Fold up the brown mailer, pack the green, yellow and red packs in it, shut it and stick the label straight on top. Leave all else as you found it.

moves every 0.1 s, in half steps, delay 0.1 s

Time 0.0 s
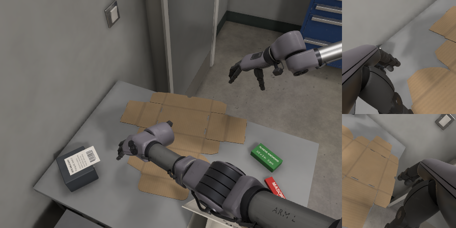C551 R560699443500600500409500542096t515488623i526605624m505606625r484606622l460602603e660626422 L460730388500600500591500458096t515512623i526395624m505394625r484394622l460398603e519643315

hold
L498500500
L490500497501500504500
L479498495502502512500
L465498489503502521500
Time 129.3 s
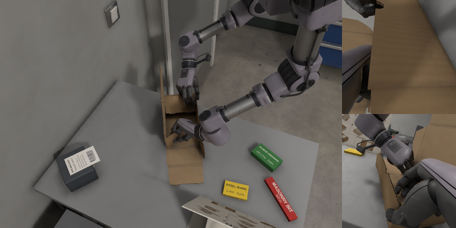C551 R512738459525588459456472415033t519523624i522569624m505573623r488546559l473538555e573655509 L492748416434574486533512406000t511462624i521448626m505451624r488456555l472459551e586656410

R504528515500474488500t496481500i501514501m500516501r501495508l500500504
R502528514500474488500t497487500i501510501m500509501r501495509l500501504
R492528513500476486500t499496501m500502501l500501505
R482530511500480486500t500502501m500497501r500498508l500500504
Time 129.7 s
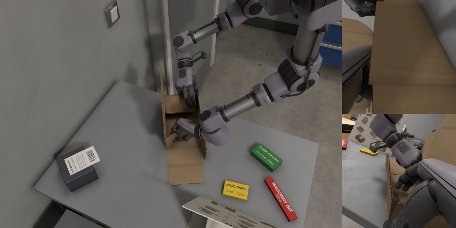C551 R513738460530588464472472408066t514505624i524584625m505588625r488542561l473538558e568656509 L492748416434574486533512406000t511462624i521448626m505451624r488456555l472459551e586656410

R472530510502482486500r500499508l500500503
R470530510502482486500m500499500r500499509
R504500503500504500500i500501500m500501500r500499510 L499500504500500500500
R502500502500502500500r500499510
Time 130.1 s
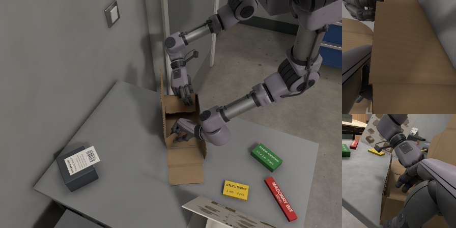C551 R508738462532589468483472405063t515508625i524585625m505585626r489540564l473538562e560658508 L492747416434574486533512406000t511462624i521448626m505451624r488456555l472459551e586656410

Rr500499506l500500498
Ri500501500r500499506 Lm500517489
Rr500500503
Rr500501501
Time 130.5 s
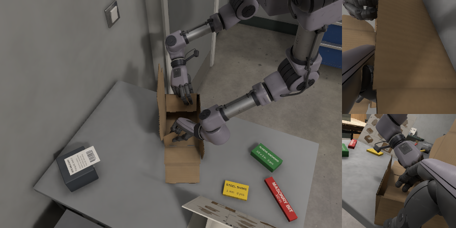C551 R508737462532589467482472406064t515508625i524586625m505587626r489538572l473538560e561658508 L491747416434574486533512406000t511461624i521448625m505449625r488457556l472459551e586656411

Rr500501500
Rt500501500i500497500m500497500r500501497
R504510501t500504500i500495500m500494500r500501496
R504512501t500508500m500500499
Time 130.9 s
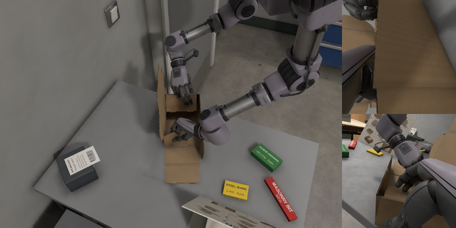C551 R508737462533589467482472406062t515508625i524585625m505586626r489539569l473538560e561658508 L491747416434574486533512406000t511461624i521448625m505449625r488457556l472459551e586656411

R504512503t500509500i500495500m500502500
Rt500503500i500495500m500503500
R504512503t500503500i500495500
R506514503t501505499i500497500m500495499r500500501l500500499
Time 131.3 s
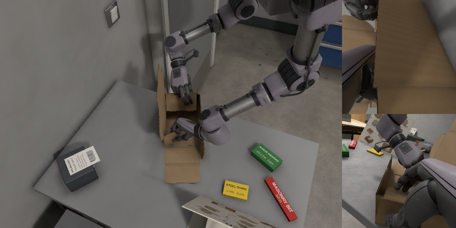C551 R508738462533589467482472406052t515515625i523578625m505586625r489540565l473538560e560658508 L491747416434574486533512406000t511461623i521448625m505449625r488457556l472459551e586656410

Rt501507499i500498500m500494499r500500499l500500498
R503516505l500500497
Rm500496500r500500499 Lm500518488
R503518509
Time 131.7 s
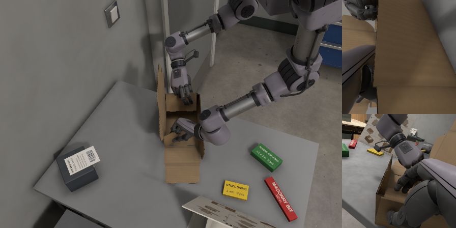C551 R508738461532589467482472406043t516521624i523576625m505582625r488541562l473538558e560658508 L491747416434574486533512406000t511461623i521448625m505449625r488457556l472459551e586656410

R503518509
R502520510
hold
R500522510
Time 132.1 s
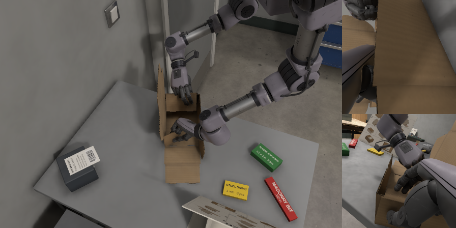C551 R508738461531589467483471406042t516521624i523576625m505581625r488543561l473538557e560658508 L491747416434574486533512406000t511461623i521449625m505449625r488457556l472459551e586656410

R500524512
R500524512
hold
hold
hold
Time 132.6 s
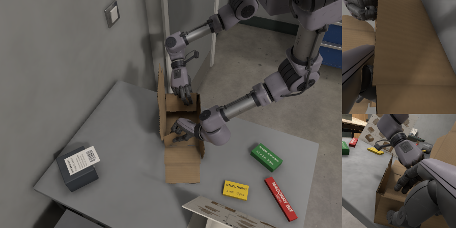C551 R508738462530590468484471406042t516522624i523576625m505581625r488543560l473538557e560658508 L491747416434574486533512406000t511461623i521449625m505449625r488457556l472459551e586656410

R509516507505506497500r500499501 L502514502
R516510504510510503500t500498500l500500501 L502520502
R522504499509512505500t499495500i500502500m500498500r500497504l500500502 L502520500m500516490
R527498494507514507500t499494500m500497500l500500503
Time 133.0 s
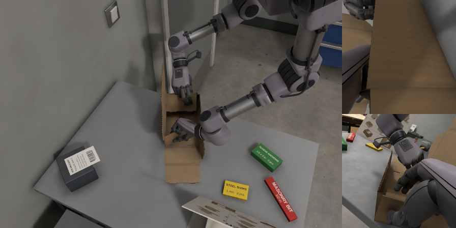C551 R509739462525592471481475405043t516521624i523576625m505581625r488543561l473538557e564657507 L491748416433573486533512406000t511461624i521449625m505450624r488457555l472459551e586656410

R521496495505520507500i500502500
R516498498501526504500m500497500r500500503
R514500502500530502500r500500501
R514502502498530502500
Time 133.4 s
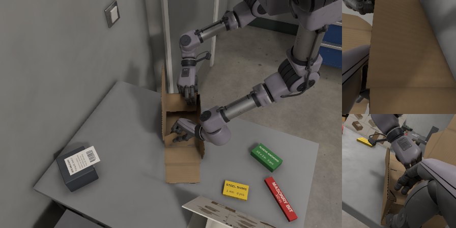C551 R513738461517594470468476408048t515516624i523578625m505579625r489540566l473538560e575654506 L491748416433573486533512406000t511461624i521449625m505449624r488457555l472459551e586656410

R514502502498530502500m500497500
R514502502497530504500
R512500500497528504500
R509500497497526506500
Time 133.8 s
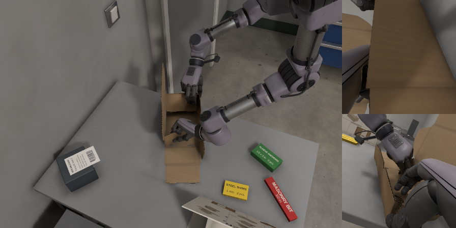C551 R515738461508593465449474418048t515516624i523578625m505579626r489540566l473538560e583651507 L491748416433573486533512406000t511461623i521449625m505449624r488457555l472459551e586656410

R507502497497526508500
R509502497497526508500
R509502497497526508500
R507502495497526510500
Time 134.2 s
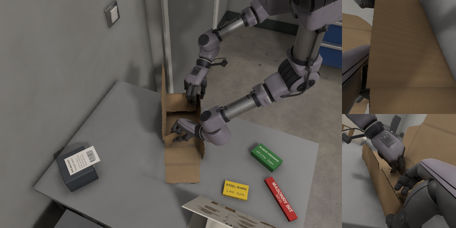C551 R516738460497593463436469430047t515516624i523578625m505578626r489540566l473538560e589647506 L491748416433573486533512406000t511461623i521449625m505449624r488457555l472459551e586656410

R503504496495528509500m500498499
R498506498494530511500
R496510497494532511500
R498510498495530509500
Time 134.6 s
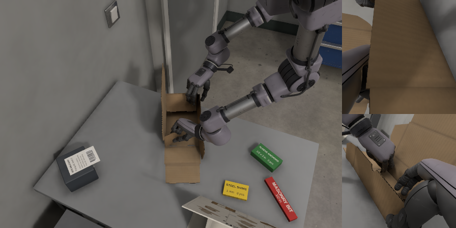C551 R516739459482590461425462446047t515516624i523578625m505577625r489540566l473538560e593645505 L491748416433573486533512406000t511461623i521449625m505449624r488457555l472459551e586656410

R498506500497520506500
Rm500500501
hold
Rm500501500
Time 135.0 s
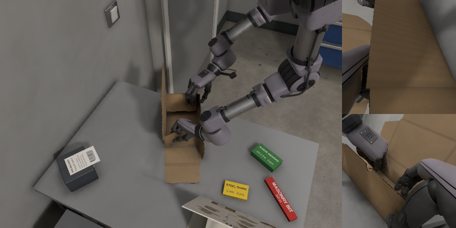C551 R515740458474589463421458456047t515516624i523578625m505577625r489541566l473538560e594644505 L491748416433573486533512406000t511461623i521449625m505449624r488457555l472459551e586656410

R500504502
R495504503500502502500r500499501
R489506504499508504500r500499501
R483506504499510504500
R483506504499510504500
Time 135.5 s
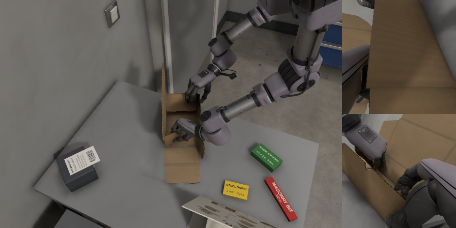C551 R514740459471589463420457458048t515516624i523578625m505579625r489540566l473538560e593645506 L491748416433573486533512406000t511461623i521449625m505449624r488457555l472459551e586656410

R489508506499514506500
R493512509501518506500t500500501m500500501
R495510509
R495504505500504502500m500499501
